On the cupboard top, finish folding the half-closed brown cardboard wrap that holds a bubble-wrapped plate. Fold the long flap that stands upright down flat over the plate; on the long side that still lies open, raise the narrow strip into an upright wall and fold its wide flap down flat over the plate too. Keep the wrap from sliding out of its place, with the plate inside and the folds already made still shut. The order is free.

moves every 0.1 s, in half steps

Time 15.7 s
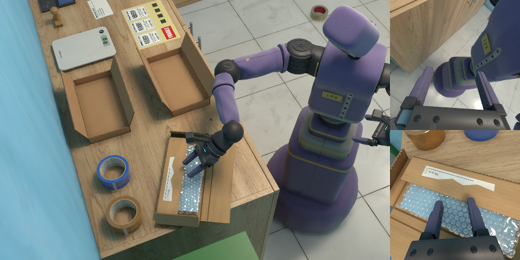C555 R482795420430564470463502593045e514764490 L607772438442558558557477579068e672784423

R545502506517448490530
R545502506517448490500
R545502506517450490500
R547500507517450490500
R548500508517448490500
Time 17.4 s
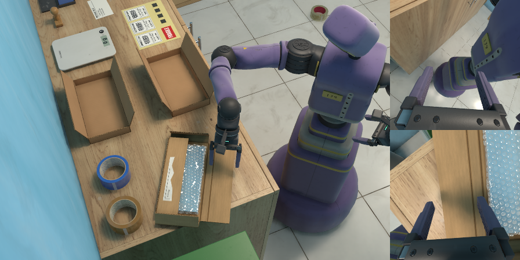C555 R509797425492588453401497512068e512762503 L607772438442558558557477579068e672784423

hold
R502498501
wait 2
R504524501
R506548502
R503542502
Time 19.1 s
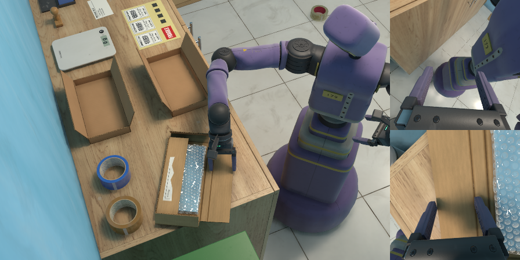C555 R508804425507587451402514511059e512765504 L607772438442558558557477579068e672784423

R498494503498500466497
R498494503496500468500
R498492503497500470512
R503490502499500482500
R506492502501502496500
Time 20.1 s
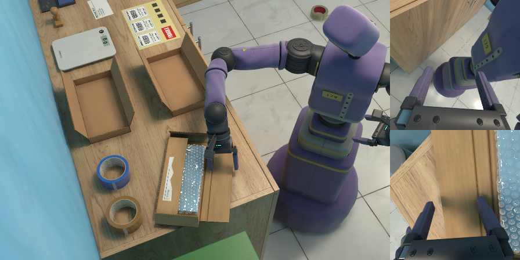C555 R509803425512587451403520512068e512764504 L607772438442558558557477579068e672784423

R498512503504500535500
R499506502503500522500
hold
hold
hold
R503502502500498503500
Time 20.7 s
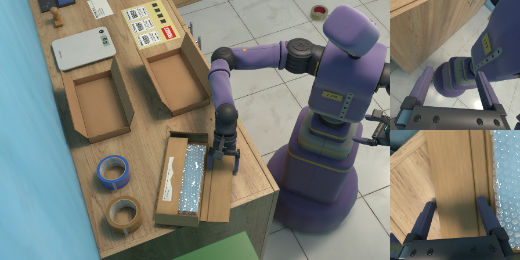C555 R508805425494588453401500512068e512764504 L607772438442558558557477579068e672784423

R505508504501498506497
R502508504501498506500
R498508503
R495508504501500498497
R492508504
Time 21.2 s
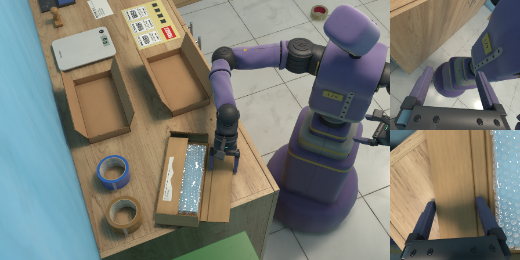C555 R508805425492588453401496510063e512764504 L608772438442558558557477579068e672784423

R495508504501500498497
R495508504
R495508504501500498497
hold
R498508503501502498497
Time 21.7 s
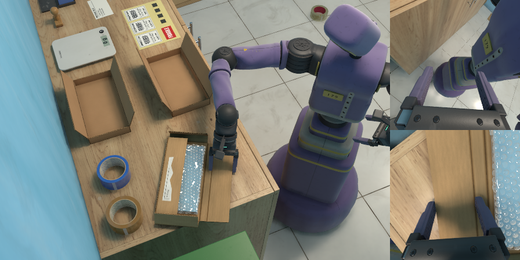C555 R508805425492588453401496510061e512764504 L608772438442558558557477579068e672784423

hold
R498508503502500497497
hold
R498508503500502497500
hold
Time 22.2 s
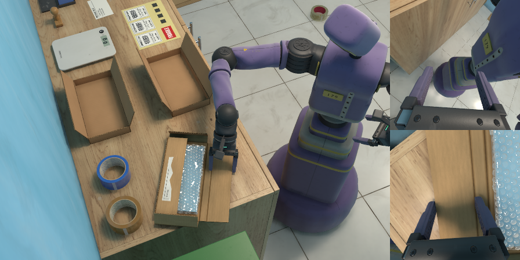C555 R508805425492588453401496510061e512764504 L608772438442558558557477579068e672784423

R498508503501500498497
hold
R500506503500502493497
R503504502499502484500
R503502502499500477497
R503500502499500474500
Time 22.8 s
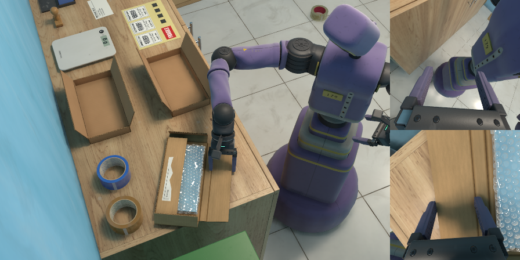C555 R508805425497588452401502510059e512764504 L607772438442558558557477579068e672784423

R500498503499502472497
R500498503497502470500
R498498503497500470497
R498496503499500472500
R499496502500502480511
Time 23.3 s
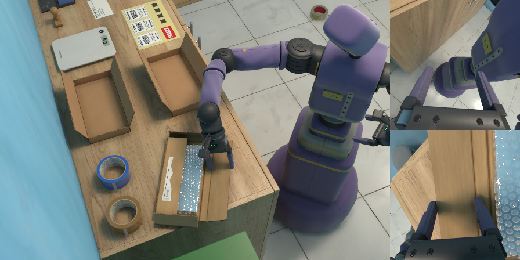C555 R507802425522584450405530509057e512765503 L608772438442558558557477579068e672784423

R503494502500502490500
R509496502500502503500
R512502501501502516500
R510506503502500524500
R506508502504500528500
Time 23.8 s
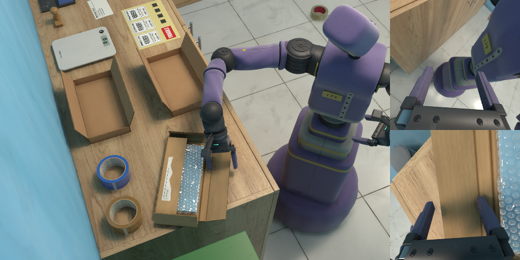C555 R508802425515586451403523510068e512764504 L607772438443558558557477579068e672784423

R503510502505500531500
R500510503505500531500
R499508502502500524500
hold
hold
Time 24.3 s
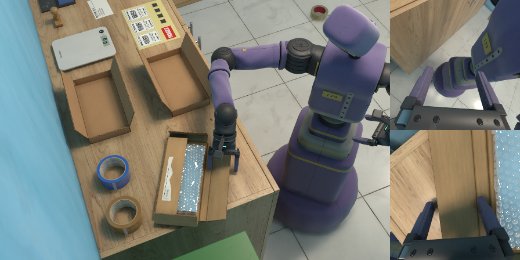C555 R508805425495588453401500511068e512764504 L607772438442558558557477579068e672784423

hold
R499498502500500500460
R496498502500502500460
R499494502501502496460
R504488501499500492460
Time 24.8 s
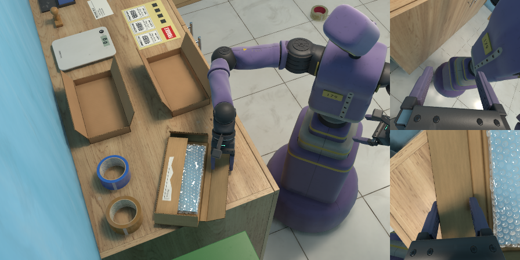C555 R507802425495588453401501512037e512764504 L608772438442558558557477579068e672784423

R503492500498500486460
R502500501500500480490
R500500500501500476490
R500498500499498474490e500498490
R497496500499498474490
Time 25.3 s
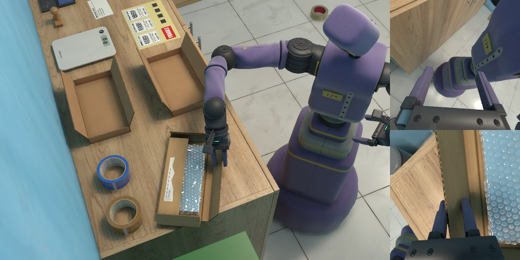C555 R506799425508587451402515511021e512763504 L607772438442558558557477579068e672784423

R489492502499500474490
R482492504498500476491
R475490507497500480488
R472488507497500483500
R474488505497500483500
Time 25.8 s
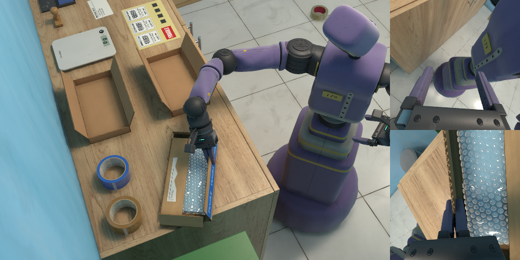C555 R499796426526583450407535510002e512763501 L607772438442558558557477579068e672784423

R482490504498502486500
R490494503498502489515
hold
hold
R503498502500500500500
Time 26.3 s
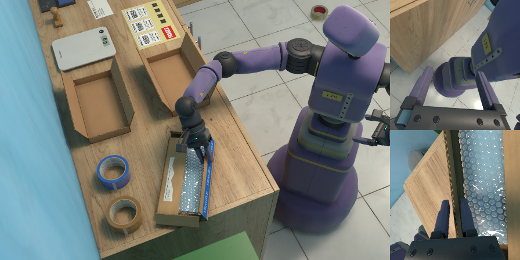C555 R497795426531580449410541510017e512763498 L607772438442558558557477579068e672784423

hold
hold
R502498501
R498488503501500506500
R492476504501500513500
R486460505502500524500
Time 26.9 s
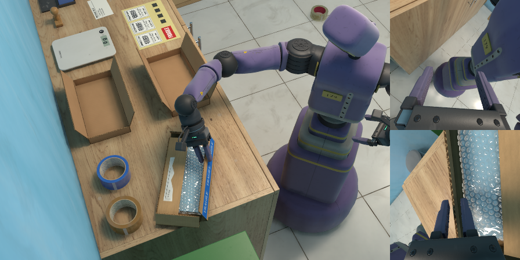C555 R495792426528582449408537510017e513762498 L607772438442558558557477579068e672784423

R485452504505504531483
R491466496506522519500
R498486489503542502500
R502494487502552494500
R504496488502554491500
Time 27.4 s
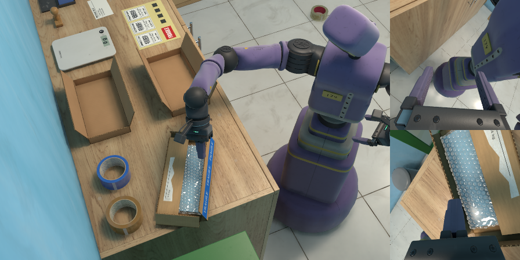C555 R492786424504586450411526537000e513758499 L607772438443558558557477579068e672784423

R504496488500552490500
R503496490502552491500e505488486
R504496491502552491500
R504496491502552491500
R505496489502552491500
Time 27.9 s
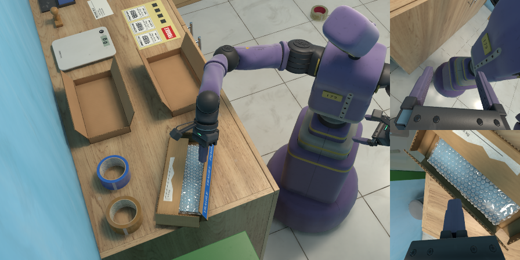C555 R493785421487587453442532575000e513756497 L607772438443558558557477579068e672784423

R503496490502552491500
R504496491502552491500
R504496491502552491500
R504496491502552491500
R505496494502550491500
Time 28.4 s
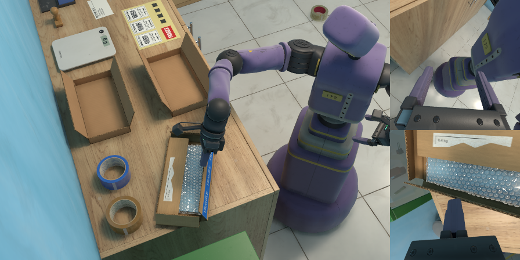C555 R493784418474590465488533594000e516753489 L607772438442558558557477579068e672784423

R504498498502530494500
hold
hold
R503498502499500502500
hold
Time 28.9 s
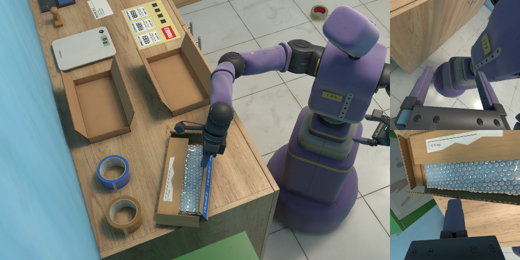C555 R493784417472591469502533594000e517752487 L607772438442558558557477579068e672784423

hold
R504510501
R507522500
R506524502
R500520503
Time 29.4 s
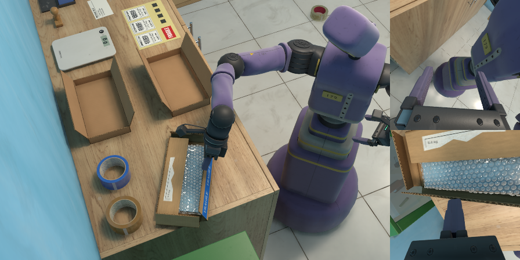C555 R494788417471591469502533594000e516754487 L607772438442558558557477579068e672784423

R492512504
R481506506
R468508506
R462514507
R462520507
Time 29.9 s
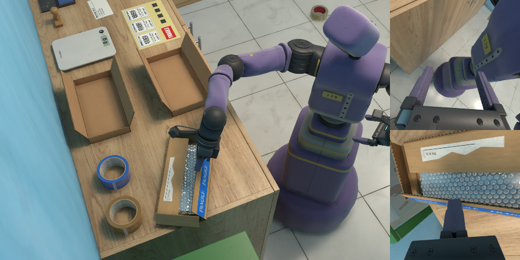C555 R489790417471591468502533594000e516755487 L607772438442558558557477579068e672784423

R467524508
R472530507
R478532506
R486528505
R494518505
